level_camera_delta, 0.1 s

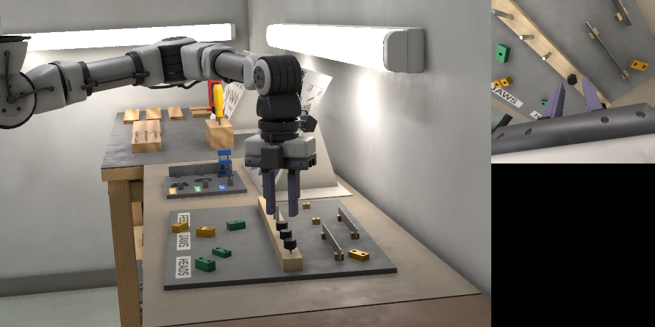R 46 324 1149, 0 100 0, 90 1 -43, 30. Base. Camera 404, -1 21 98, 100 5 0

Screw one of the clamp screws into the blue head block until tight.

R499507501500500500500 B500500500
